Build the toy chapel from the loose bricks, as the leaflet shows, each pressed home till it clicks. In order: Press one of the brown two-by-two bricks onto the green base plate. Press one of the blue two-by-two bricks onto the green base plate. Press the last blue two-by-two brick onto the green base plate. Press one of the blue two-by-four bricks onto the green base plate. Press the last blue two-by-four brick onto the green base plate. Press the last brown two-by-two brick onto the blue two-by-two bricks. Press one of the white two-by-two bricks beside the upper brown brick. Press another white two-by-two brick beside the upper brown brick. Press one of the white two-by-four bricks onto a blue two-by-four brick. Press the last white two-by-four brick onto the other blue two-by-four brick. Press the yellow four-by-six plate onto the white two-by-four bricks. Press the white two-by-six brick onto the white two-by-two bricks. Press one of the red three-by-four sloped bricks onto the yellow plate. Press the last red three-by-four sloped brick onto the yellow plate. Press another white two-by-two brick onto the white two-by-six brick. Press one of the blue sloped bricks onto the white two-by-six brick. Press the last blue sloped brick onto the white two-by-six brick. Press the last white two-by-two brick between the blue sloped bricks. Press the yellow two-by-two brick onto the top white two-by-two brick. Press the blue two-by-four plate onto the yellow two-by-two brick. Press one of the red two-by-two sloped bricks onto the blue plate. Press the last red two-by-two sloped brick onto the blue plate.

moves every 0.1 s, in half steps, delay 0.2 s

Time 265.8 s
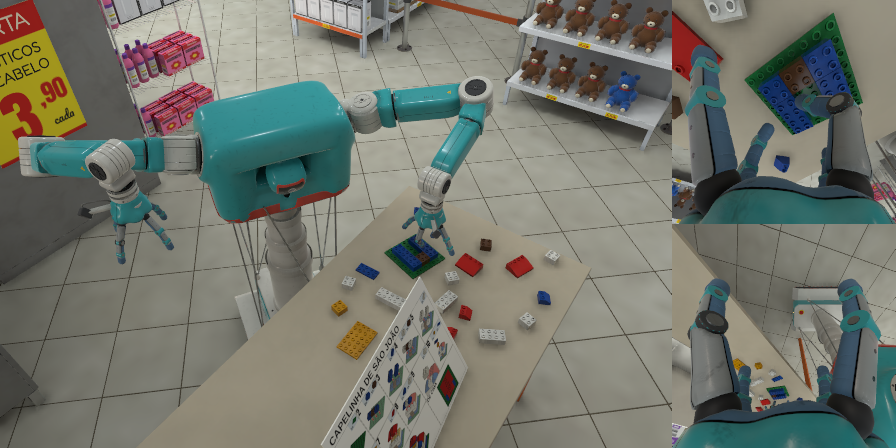C544 R386701452500600500540500592126t500427623i572500623m500572623r428500623e327670489 L561766508500600499434499425038t500526622i584500618m500474622r416500618e593686566

L625498517501458498500i506500495r495500496
L619498516500460500500r497500497
L610500515500464500500i502500498r498500498
L580508511501474498500e500500504
L550516507501484498500i501500499e501504491
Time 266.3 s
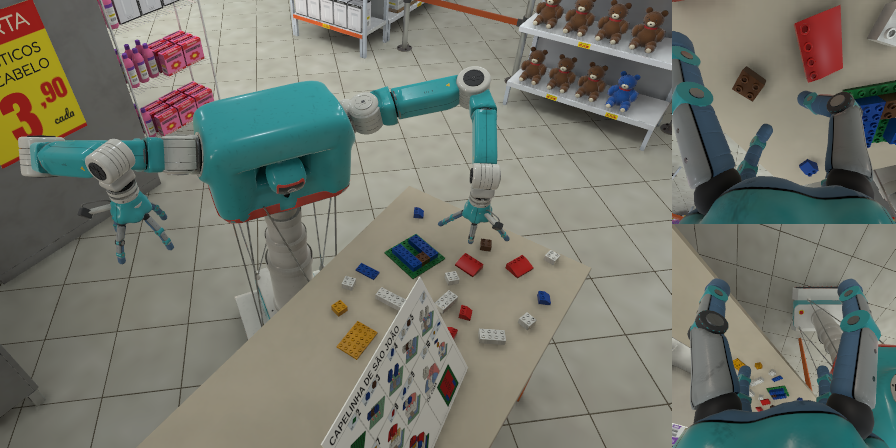C544 R386701452500600500540500592126t500427623i572500623m500572623r428500623e327670489 L591767512500600500464500407043t500528623i595500610m500472623r405500610e593686580

L522512502498492499500e500502496
hold
hold
hold
hold
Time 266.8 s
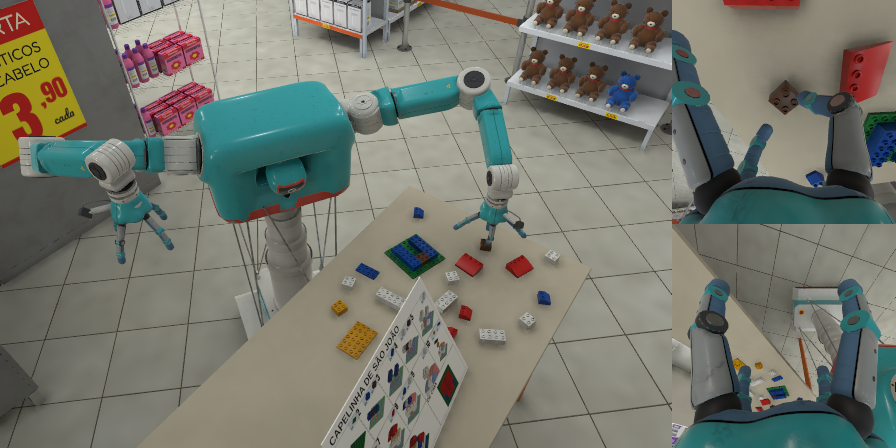C544 R386701452500600500540500592126t500427623i572500623m500572623r428500623e327670489 L604769514500600500478500402043t500528623i596500608m500472623r404500608e593687580

hold
L497508501500502500500
L496520500500504500500
L497528501
L500530500
L502526501
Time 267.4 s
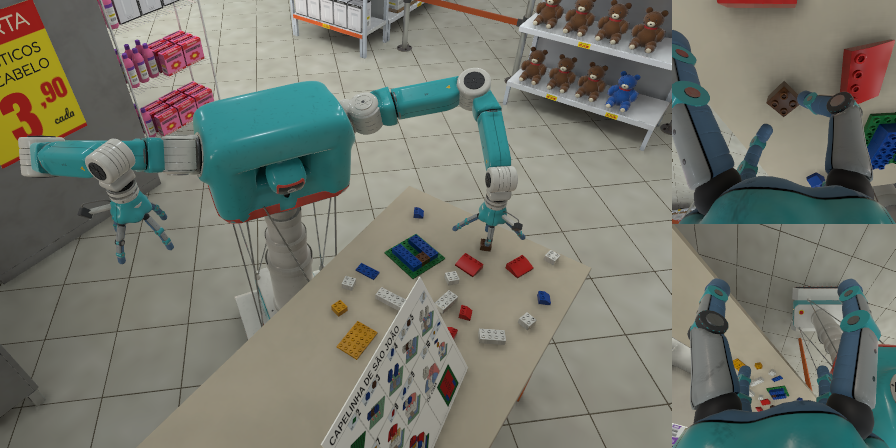C544 R386701452500600500540500592126t500427623i572500623m500572623r428500623e327670489 L603772514500600500476500403043t500528623i596500608m500472623r404500608e593687579

L499518502t500496500m500503500
L499510502t500495500m500504500
L500504500t500495500
L500500500t500495500m500504500
L499500502t500495500m500504500
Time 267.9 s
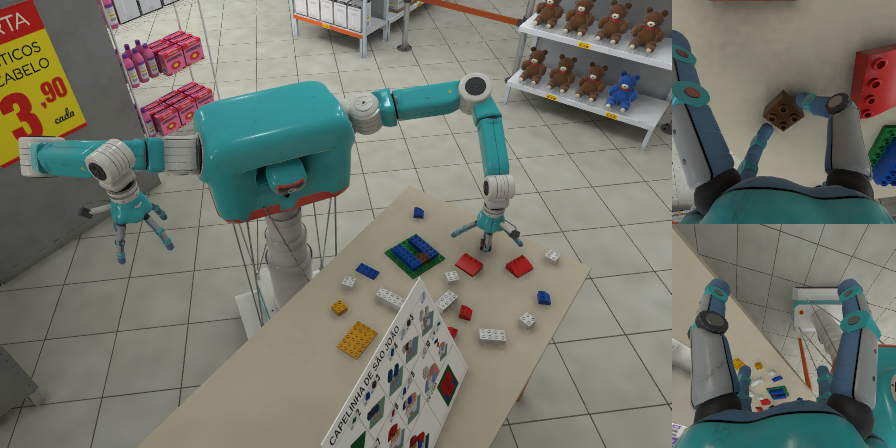C544 R386701452500600500540500592126t500427623i572500623m500572623r428500623e327670489 L603778514500600500476500403038t500525623i596500608m500474623r404500608e594690577

L499498502t500495500m500504500
L499494502t500495500m500504500
L497480501501502498500t500494497i500500501m500507497
L489464498500506500500t500485491i497500503m500523488r503500503
L466440491500514500500t500477485i495500504m500534477r505500504
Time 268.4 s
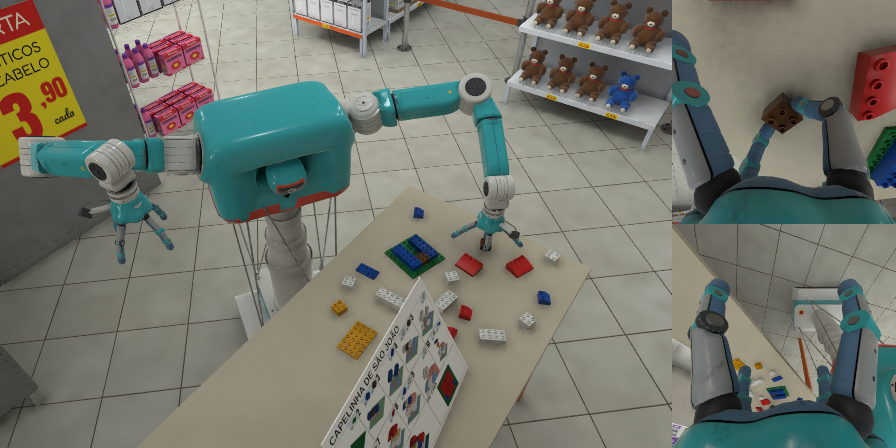C544 R386701452500600500540500592126t500427623i572500623m500572623r428500623e327670489 L603778514500600500476500403029t500519624i596500608m500477623r404500608e594690577

L437428485500524500500t500475483i493500506m500536474r505500504
L407444476500538500500t500476484i493500505r505500504
L388470472502546501500i495500503r505500504
L379488469502550501500i496500502m500536475r505500504e498498450
L377496468500550500500i494500503r506500504e494498436
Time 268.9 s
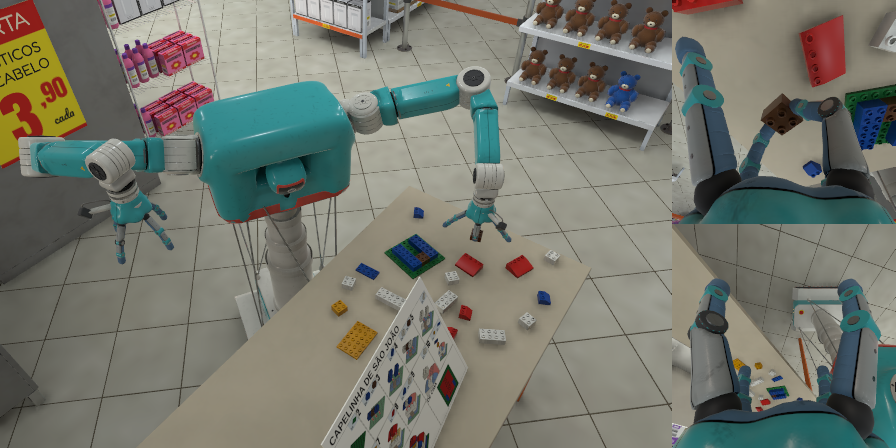C544 R386701452500600500540500592126t500427623i572500623m500572623r428500623e327670489 L590765510500600500459500409025t500517622i589500615m500479622r409500613e593686578

L385498470500548500500i494500503r506500504
L394498474500544500500i494500503r506500503
L423500481500532500500i495500503r506500503
L451504489500520500500
L477508495i496500502r505500503
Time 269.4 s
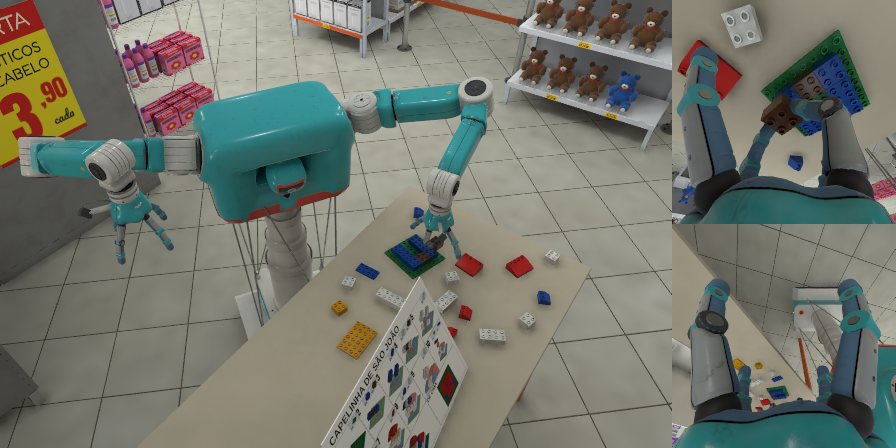C544 R386701452500600500540500592126t500427623i572500623m500572623r428500623e327670489 L562764503500600500426500433025t500517622i581500619m500479622r416500618e592686562

L491512499499502502500
L499508502
hold
hold
hold
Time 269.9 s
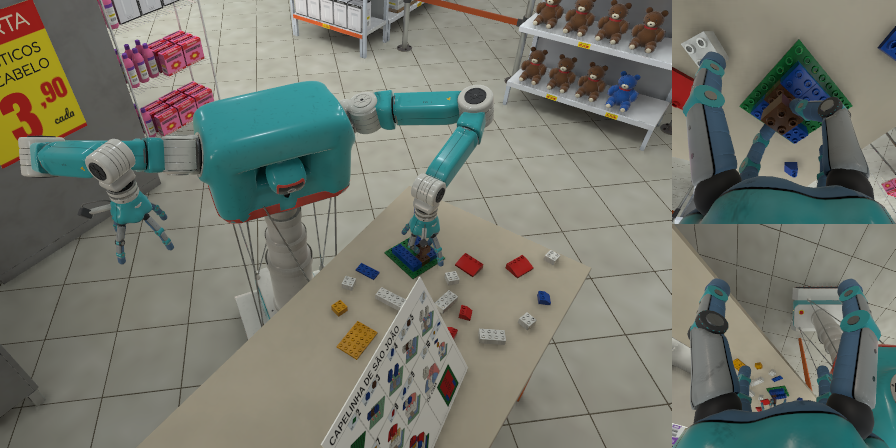C544 R386701452500600500540500592126t500427623i572500623m500572623r428500623e327670489 L553766500500600500418500443025t500517622i576500622m500479622r423500622e591688557

L503508499501498498500
L503516499
L503518499
L500514500
L499512502
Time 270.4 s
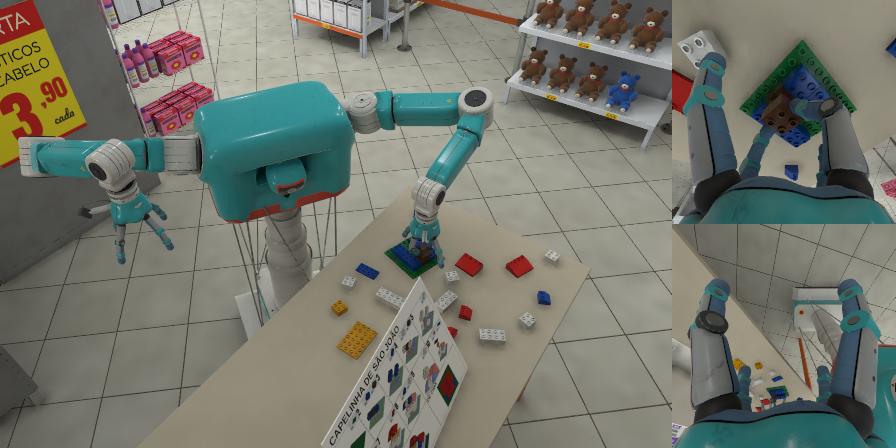C544 R386701452500600500540500592126t500427623i572500623m500572623r428500623e327670489 L553769500501600500418501442025t500517622i576500622m500479622r424500622e591689556

L498508503
L499502502
L499498497
L501498498
L503500502
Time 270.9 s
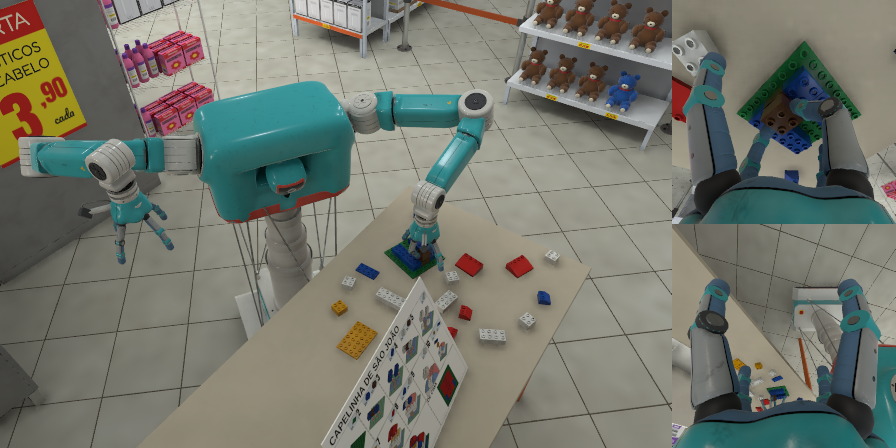C544 R386701452500600500540500592126t500427623i572500623m500572623r428500623e327670489 L553771500501600500418501442025t500517622i576500622m500479622r424500622e591690555

L502502504
L500506504
L498512503501498498500
L499516506t500477486
L500518504
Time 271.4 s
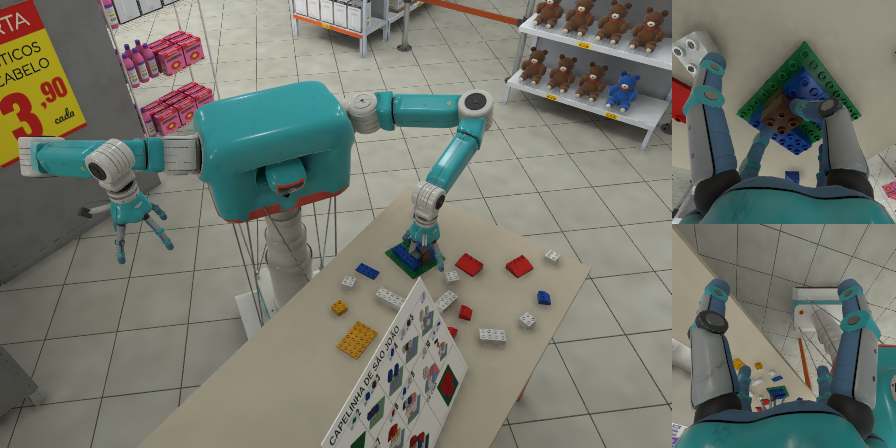C544 R386701452500600500540500592126t500427623i572500623m500572623r428500623e327670489 L554772500501600500418501442025t500517622i576500622m500479622r424500622e591691555

L499518506502500501500
L500518507
Lt500476485m500535476
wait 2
L500510504t500487494m500520491e497496493
L501502503500500500500t500501500m500501500e498496496
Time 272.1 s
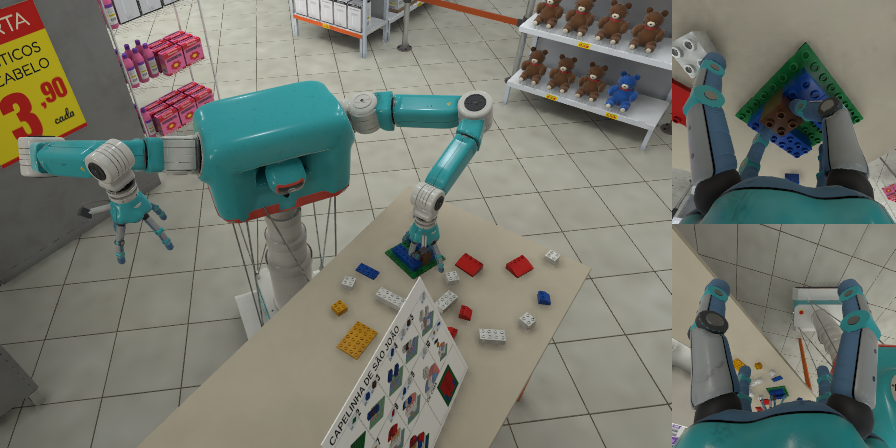C544 R386701452500600500540500592126t500427623i572500623m500572623r428500623e327670489 L554773500501600500419501442024t500516621i576500622m500478621r424500622e591691555

L501498503t500502500m500499500
L502496501t500503500m500498500
L500494500
L498492499
L500480500
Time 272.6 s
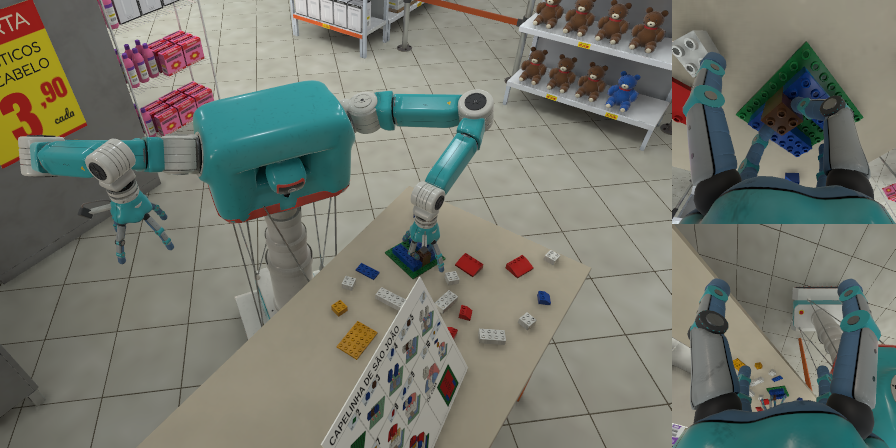C544 R386701452500600500540500592126t500427623i572500623m500572623r428500623e327669489 L554772500501600500419501442030t500520622i576500622m500476622r424500622e591690555

L500466500500498500500
L506462494500486500500
L514466488500472500500t500506501i510500495m500497501r490500494
L525478478500456500500t500507501i514500492r488500493
L532490470499442502500t500507501i515500491m500497501r489500493
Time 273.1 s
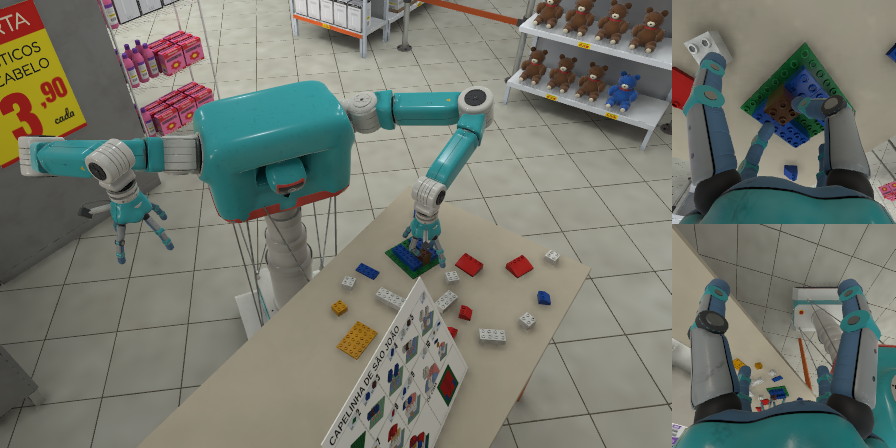C544 R386701452500600500540500592126t500427623i572500623m500572623r428500623e327669489 L554767499501600500421501439031t500520622i576500622m500475622r424500622e591688556

L536498468499434502500i511500492r489500492
L539498467500432500500i508500494r490500493e495500485
L539498467500432500500i505500496m500499500e495498485
L537498466499432502500i503500497e494502482
L536502468497436501500r498500498
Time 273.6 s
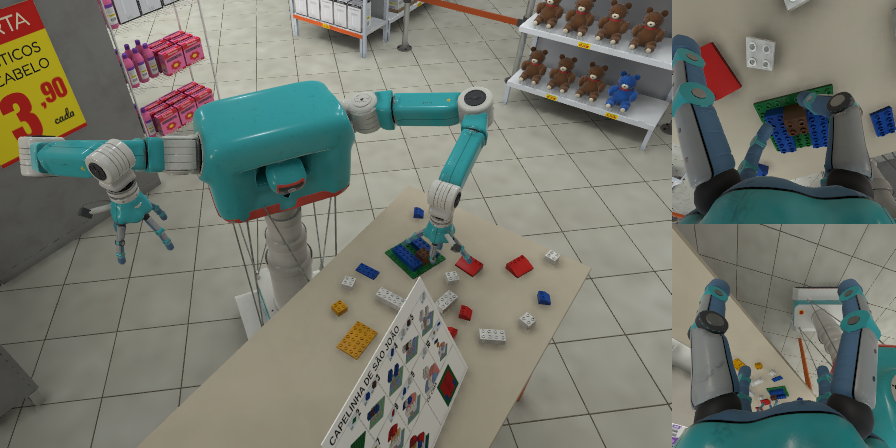C544 R386701452500600500540500592126t500427623i572500623m500572623r428500623e327670489 L562765492501600500456501410042t500528623i591500612m500473623r410500613e590688554

L533508473498442499500i501500499
L524518479500456500500
L514526488500474500500
L506518494498488499500
hold
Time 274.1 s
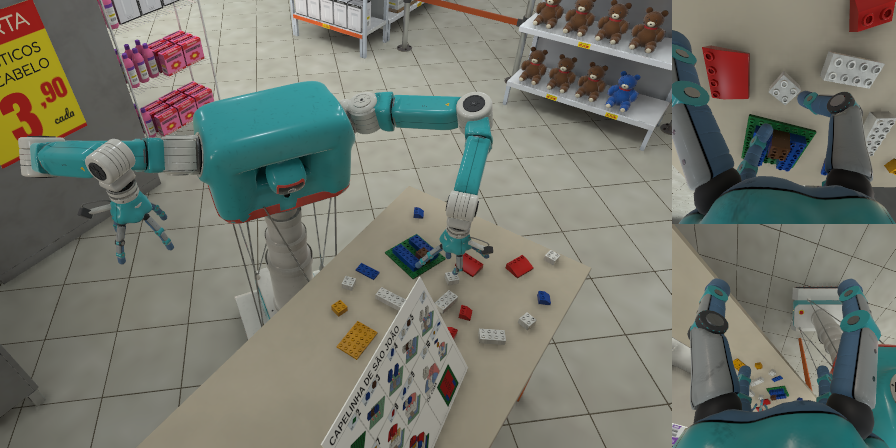C544 R386701452500600500540500592126t500427623i572500623m500572623r428500623e327670489 L572767484500600501516501401043t500528623i596500609m500472623r404500609e589690550

hold
hold
L501508503500504500500
L501518503500508500500
L499528502
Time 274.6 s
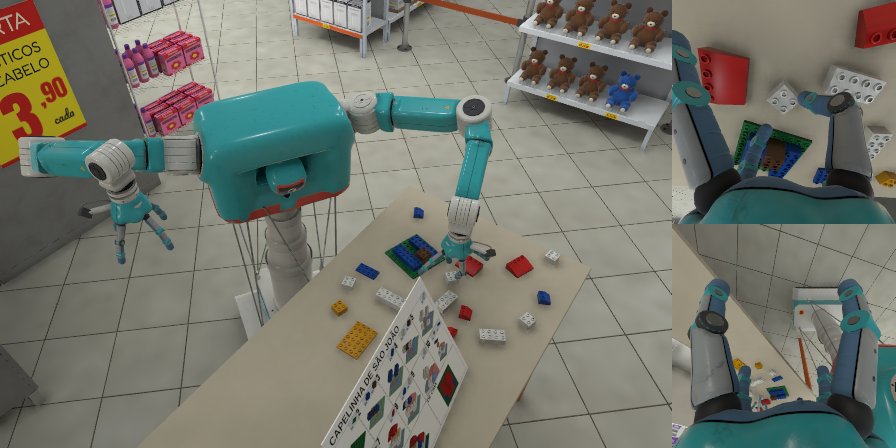C544 R386701452500600500540500592126t500427623i572500623m500572623r428500623e327670489 L573770483500600500522500402043t500528623i596500609m500472623r404500608e589691549

L499530502
L499526502
L500518500t500496500m500504500
L499510502t500495500m500505500
L499504502t500495500
